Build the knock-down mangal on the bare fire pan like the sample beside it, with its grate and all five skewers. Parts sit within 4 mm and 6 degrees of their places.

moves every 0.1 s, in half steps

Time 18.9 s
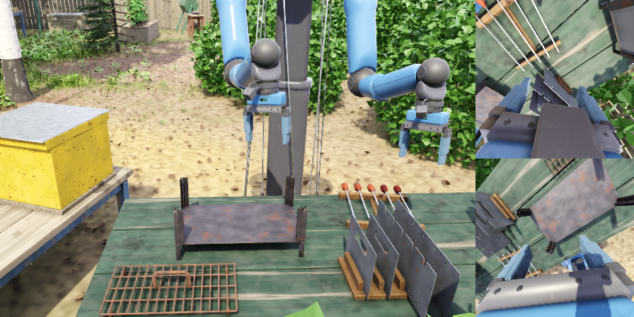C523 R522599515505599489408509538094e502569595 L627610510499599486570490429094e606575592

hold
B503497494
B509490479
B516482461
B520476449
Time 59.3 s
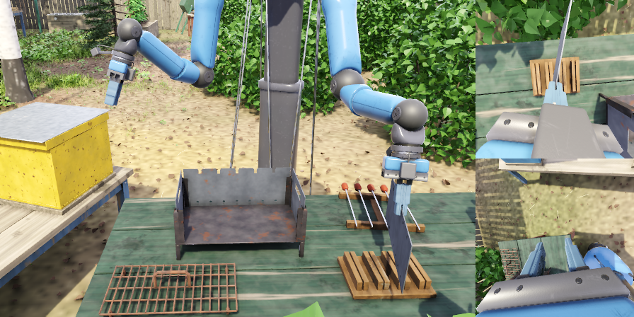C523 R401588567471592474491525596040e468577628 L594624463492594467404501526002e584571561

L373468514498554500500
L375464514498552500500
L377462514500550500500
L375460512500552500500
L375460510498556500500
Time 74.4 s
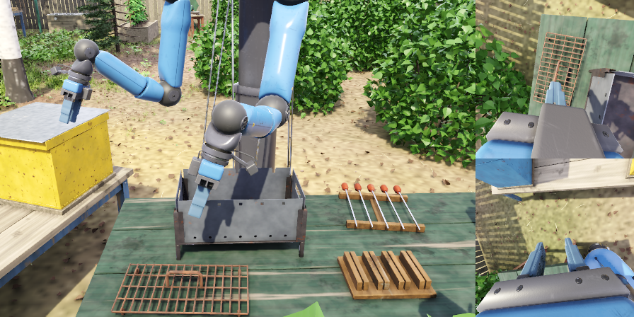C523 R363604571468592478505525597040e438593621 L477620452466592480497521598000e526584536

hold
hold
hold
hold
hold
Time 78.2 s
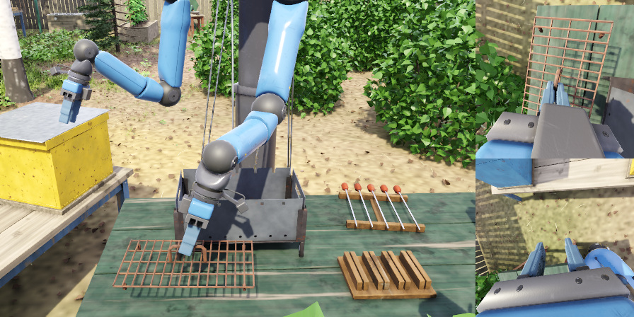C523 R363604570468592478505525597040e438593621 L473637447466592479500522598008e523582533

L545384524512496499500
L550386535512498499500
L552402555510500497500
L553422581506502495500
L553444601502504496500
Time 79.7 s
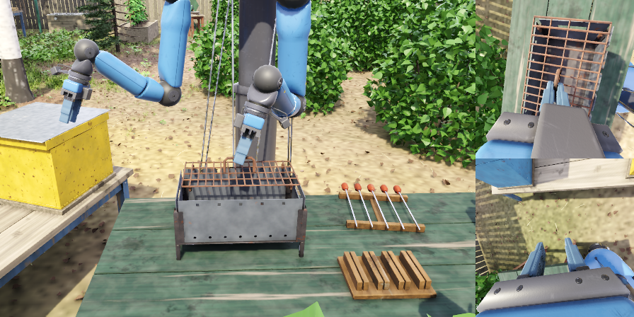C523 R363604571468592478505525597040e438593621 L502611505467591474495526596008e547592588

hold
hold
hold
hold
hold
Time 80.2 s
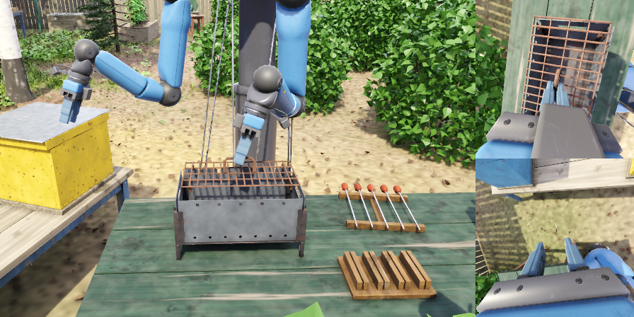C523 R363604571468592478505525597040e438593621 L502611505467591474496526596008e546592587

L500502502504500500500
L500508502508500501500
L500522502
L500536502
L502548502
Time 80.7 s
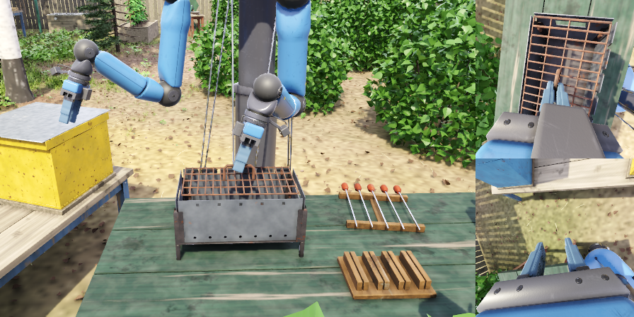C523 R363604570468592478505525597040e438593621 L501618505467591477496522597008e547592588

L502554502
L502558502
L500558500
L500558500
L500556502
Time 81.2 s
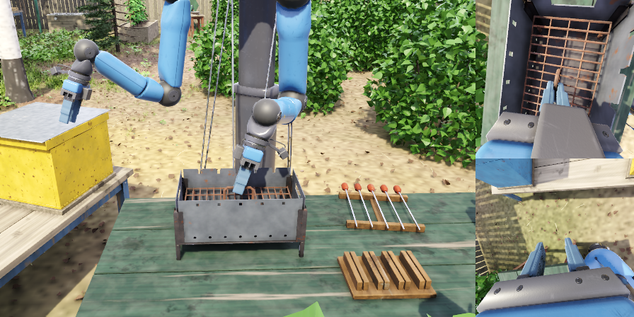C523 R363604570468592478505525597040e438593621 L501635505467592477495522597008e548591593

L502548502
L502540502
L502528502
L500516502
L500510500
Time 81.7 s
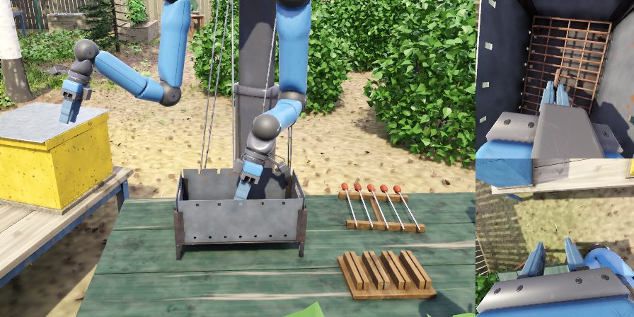C523 R363604570468592478505525597040e438593621 L501644505467592477495522597008e549591594

L500508500
hold
hold
L500500500500500500522
hold
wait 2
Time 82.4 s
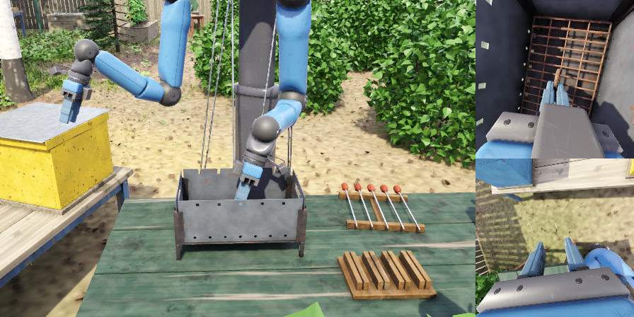C523 R363604571468592478505525597040e438593621 L501645505467592477496522597014e548591593

hold
hold
L502498502
L504484504
L507466505
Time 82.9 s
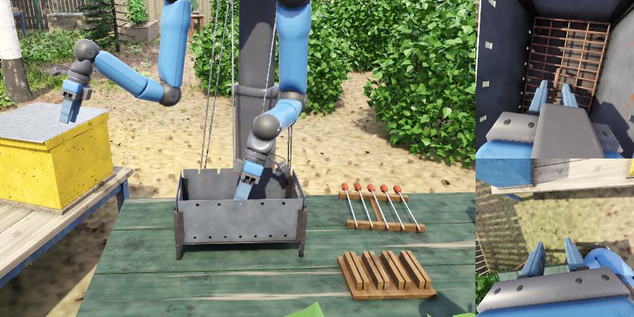C523 R363604570468592478505525597040e438593621 L502642506467592477496522597030e548591594

L509444507
L511428509
L515420507
L520422500502498500500
L537438470508492499500
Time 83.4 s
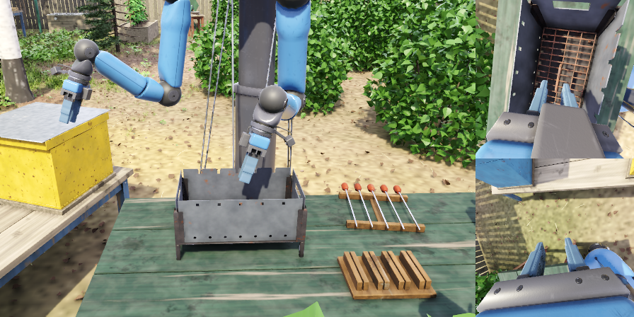C523 R363604571468592478505525597040e438593621 L507623506467592478494521598030e547591594

L556456440516486496500
L566474419518480496500
L569488408516476498500
L571498404514472501500
L571506406510468501500
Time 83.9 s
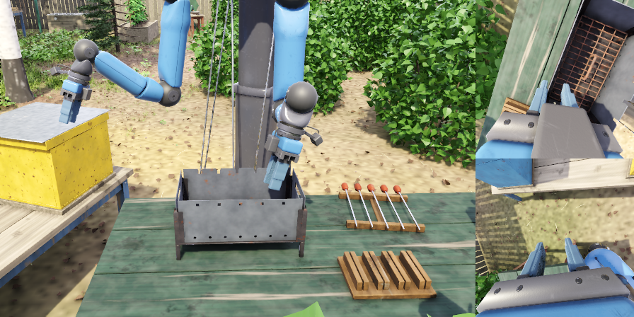C523 R363604570468592478505525597040e438593621 L523618486471595485476508597030e541594568

L567520411506464503500
L565536413504462504500
L564550415502462502500
L562560417500462502500
L560564421500462502500
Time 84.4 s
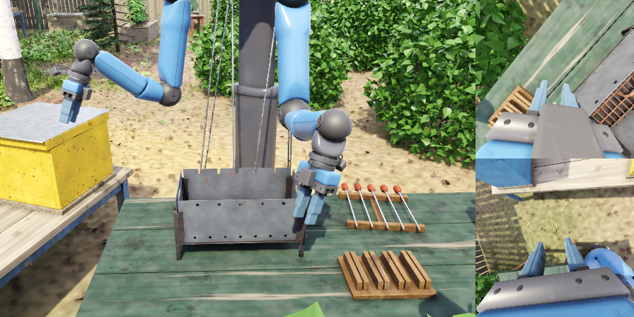C523 R363604570468592478505525597040e438593621 L542630460474594479442502581030e544591551

L561564423500462502500
L559564428500464502500
L552562436500468502500
L534552456500478502500
L516540480498488500500
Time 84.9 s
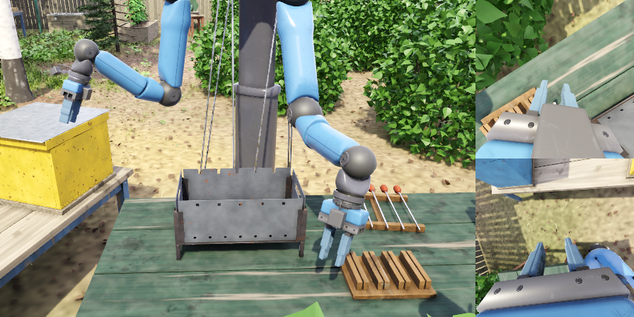C523 R364604570468592478505525597040e438593621 L555646444478594474422499563030e550586537

L505522493
hold
hold
hold
B499500501
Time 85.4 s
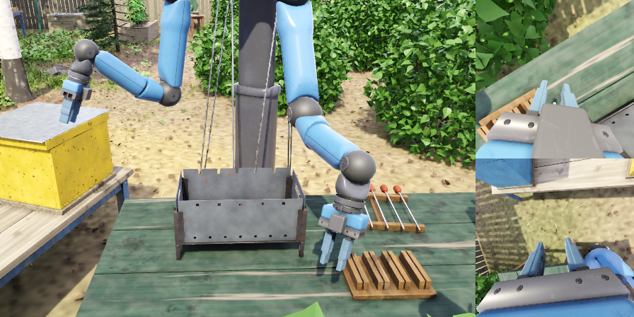C523 R363604571468592478505525597040e438593621 L555647444479594473421500562030e550586537

B496499507
B489496520
B480493534
B472491547
B467489557
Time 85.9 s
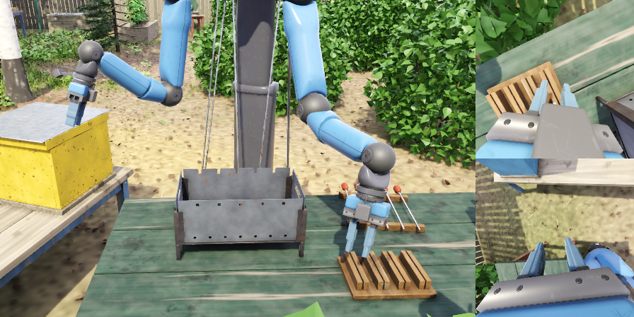C523 R372604563471592475494525597040e440593623 L578648461483594471415500552030e559586550

B462487565
B460485570
B459485572
B460485572
B462486568
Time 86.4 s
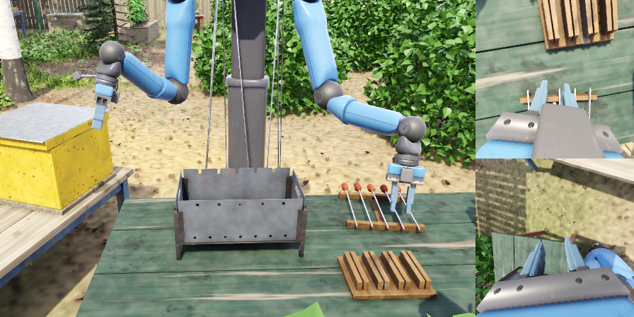C523 R392604555478592468471525592040e444593629 L617648504490594467405500530030e578586590

B466487561
B471490552
B477492541
B485495527
B493498513
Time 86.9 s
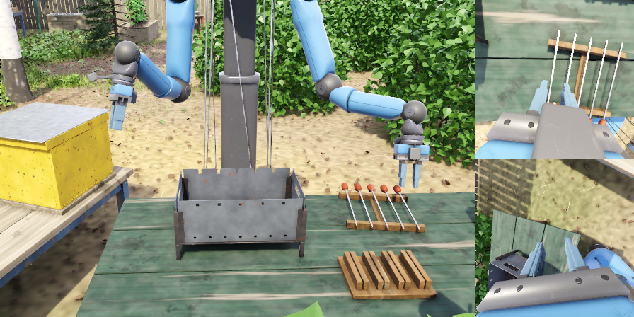C523 R408604552484592464455525585040e445593633 L637647542496594466401500512030e584586619

hold
hold
hold
hold
hold
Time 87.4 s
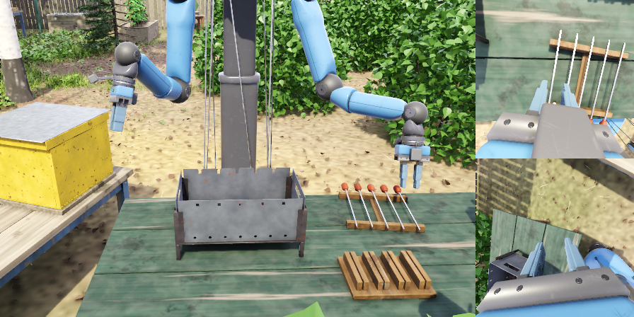C523 R408604550484592465454525585040e445593633 L638648542496594466401500512030e584586619

hold
hold
hold
hold
L504512506
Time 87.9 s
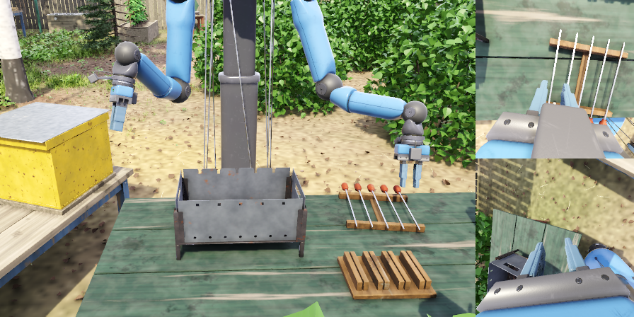C523 R408604550484592464454525585040e445593633 L638648543496594466401500512030e584586619

L507522512500498500500
L506528514
L504526511500498500500
L502516505500498500500
L502504501
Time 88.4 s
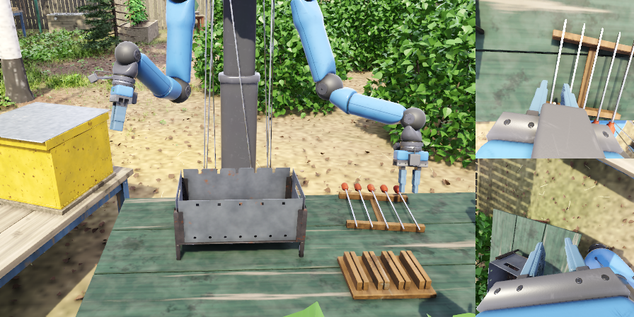C523 R408604551484592464454525585040e445593633 L639654545497594466400500510030e585586620

hold
hold
hold
L498516495
L497532488
L497540483
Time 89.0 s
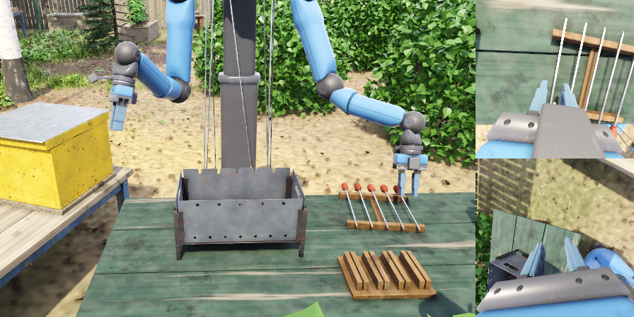C523 R408604551484592464454525585040e445593633 L639657544497594466401500510030e586585619

L499542484
L498540486
L499530488
L498516495
hold
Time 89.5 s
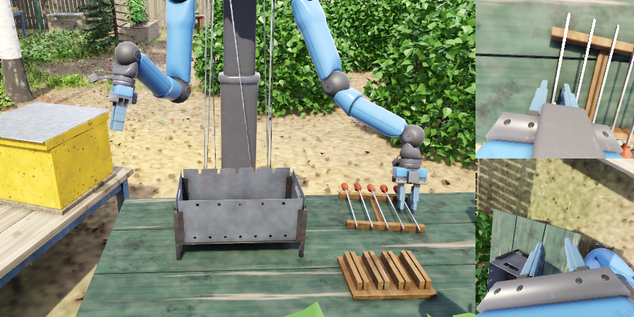C523 R408604550484592464454525585040e445593633 L639667541496594466401500510030e589582614

L500500500
hold
hold
L500500500500500500470
hold
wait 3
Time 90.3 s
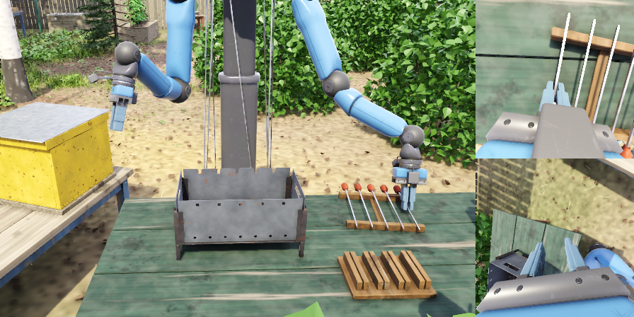C523 R408604551484592464454525585040e445593633 L639667540497594466400500510004e589582614

hold
L500496500
L499482502
L496464500
L477440498
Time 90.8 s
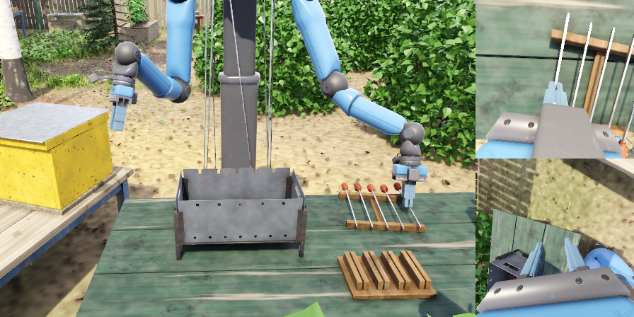C523 R408604550484592464454525585040e445593633 L638663540497594466400500510003e587583615

L452422493500498500500
L426418489
L407422486
L398428486499498502500
L394434485499496502500
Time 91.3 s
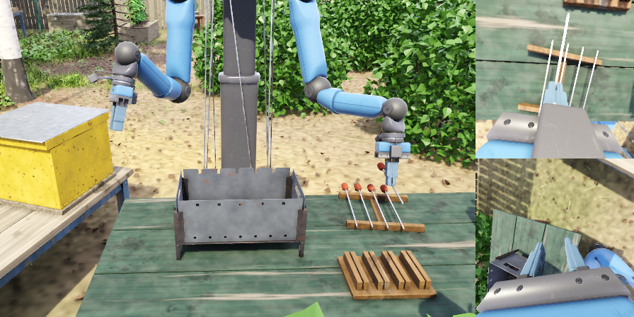C523 R408604551484592464454525585040e445593633 L618642538498594466400501508003e574589623

L390440485
L388444484502498501500
L384450482
L383454481499498502500
L380462482499496502500
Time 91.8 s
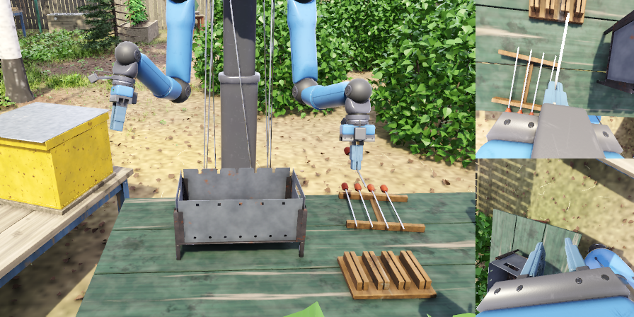C523 R408604551484592464454525585040e445593633 L587627533499594466400501505003e564591627

L377468483
L377474483499498502500
L378478481499498502500
L378482481500496500500
L375484482
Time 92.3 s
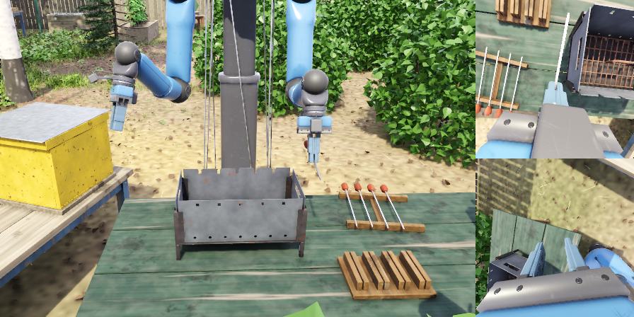C523 R408604551484592464454525585040e445593633 L554620528500594466400501502003e557591624

L375486482501498503500
L377486483501498503500
L377490483500498500500
L377494483500496500500
L375498482
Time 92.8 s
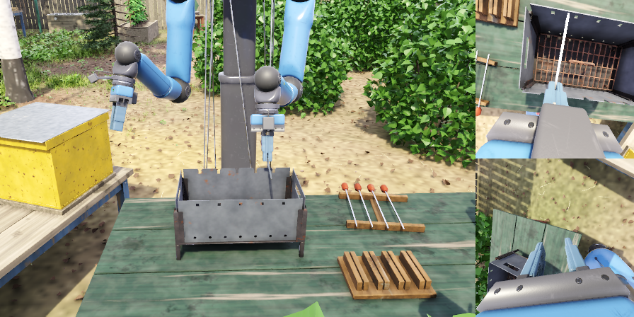C523 R408604551484592464454525585040e445593633 L523618524501594466400501499003e546587614

L377502483499498502500
L377508483499498502500
L378512481499498502500
L383518484499498502500
L393526487500498500500
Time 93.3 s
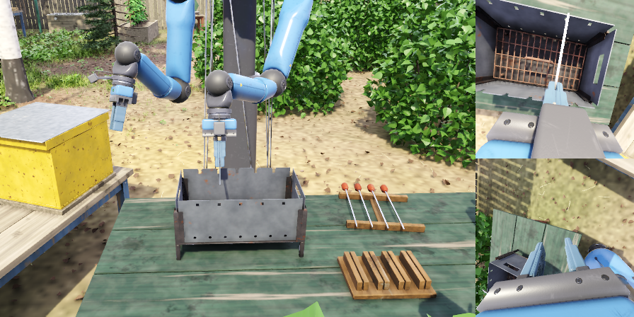C523 R408604551484592464454525585040e445593633 L486620519502594466400500496003e530578604

L423530490500498500500
L459528494
L486516498
L498504499
hold
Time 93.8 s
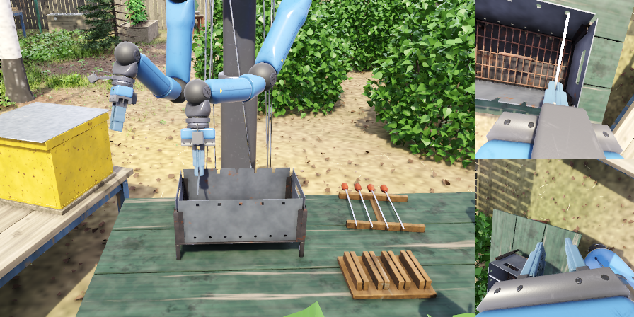C523 R408604551484592464454525585040e445593633 L474626517502594466400500495003e522573600

hold
hold
hold
L501506498
L502514496
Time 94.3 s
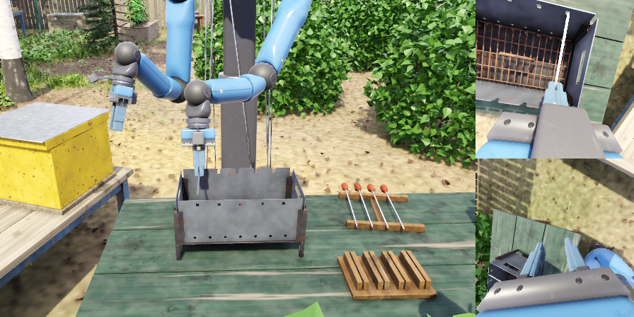C523 R408604551484592464454525585040e445593633 L474627517502594466400500495003e523573600

L502518496
L501518494
L501514489
L502508487
L502504487501500503500
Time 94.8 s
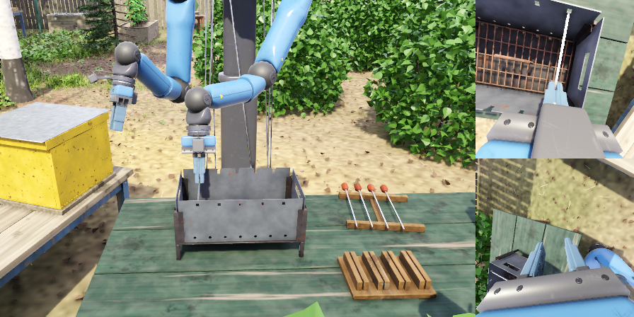C523 R408604551484592464454525585040e445593633 L475631515502594466400500495003e522571598

L501500485
L501498485500500500500
L501498485
L501500480
L501500479
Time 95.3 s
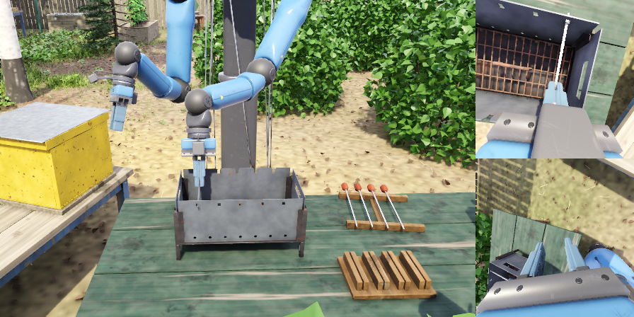C523 R408604551484592464454525585040e445593633 L475631510502594466400500495003e521568594

L502502483
L500502487
L501502494
hold
hold
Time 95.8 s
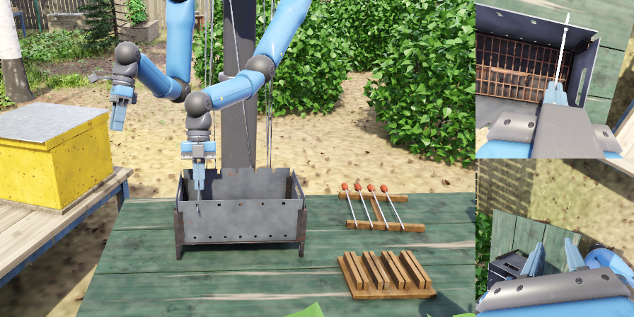C523 R408604551484592464454525585040e445593633 L475632507501594466400500495003e520565592

hold
L500500500500500500521
hold
hold
hold
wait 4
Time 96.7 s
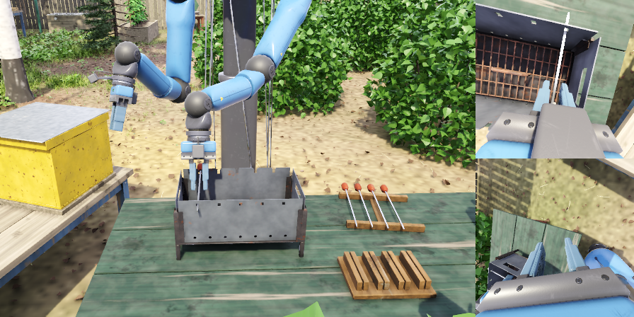C523 R408604551484592464454525585040e445593633 L475632507501594466400500495024e520565592

L500496500
L501480503
L507462508500500500506
L539452516
L578452526502502501500
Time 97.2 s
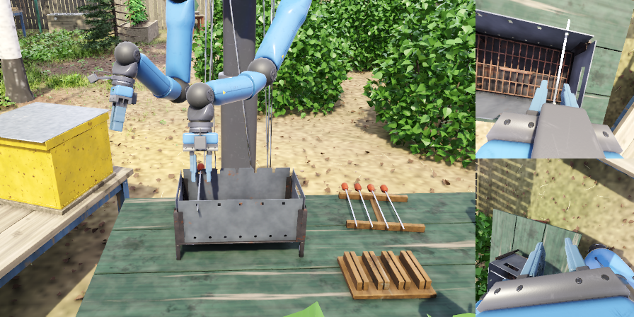C523 R408604550484592464454525585040e445593633 L476626508501594466400500495030e523569595

L605464530
L619478530500502500500
L623490530501504498500
L626494529501504498500
L624494528
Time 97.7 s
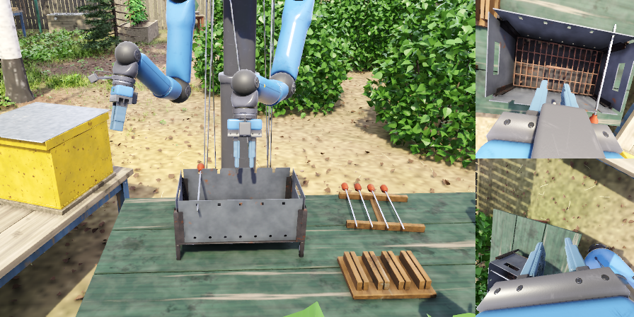C523 R408604551484592464454525585040e445593633 L510619517500594466400499499030e541583608

L623496530501502498500
L622500532500504500500
L625502531500504500500
L625506531
L620512531501502498500
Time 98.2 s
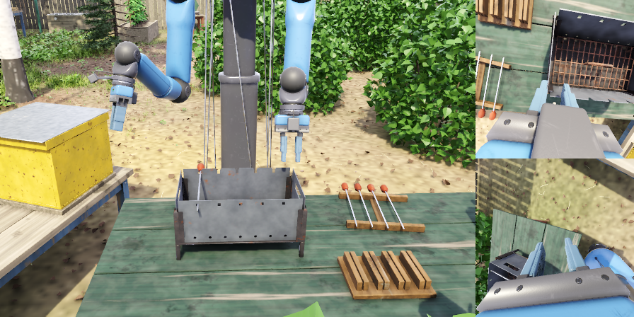C523 R408604551484592464454525585040e445593633 L543619526498594466400499501030e555590620

L619518530501504498500
L619522528
L619528530499502497500
L616534531499504497500
L616538531
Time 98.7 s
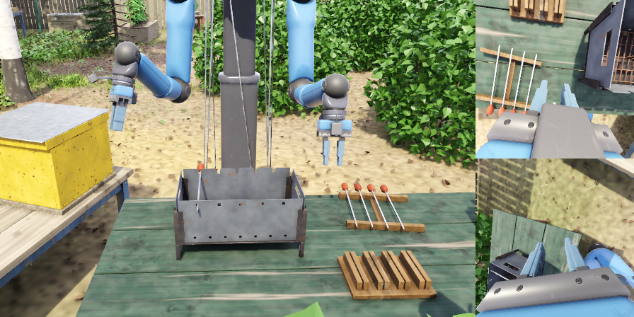C523 R408604551484592464454525585040e445593633 L576625534498594466400500505030e562592629

L614542530500502500500
L612544529500502500500
L611548531501502498500
L610550530501502498500
L608552530501502498500
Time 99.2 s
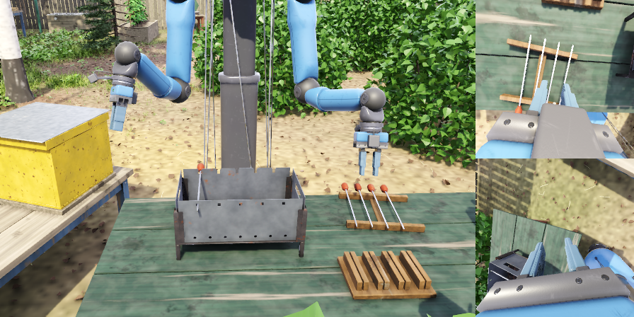C523 R408604551484592464454525585040e445593633 L607638542497594466400499508030e568592630

L602558527499502497500
L592560522499502497500
L565552511501502498500
L535538501
L512520497
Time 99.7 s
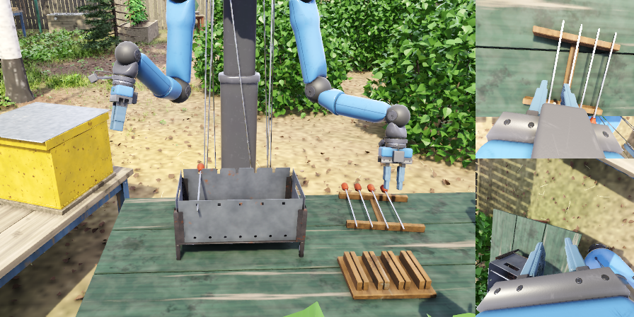C523 R408604551484592464454525585040e445593633 L628653547497594466400500510030e576590626

hold
L500498500
L500498500500500500500
hold
hold
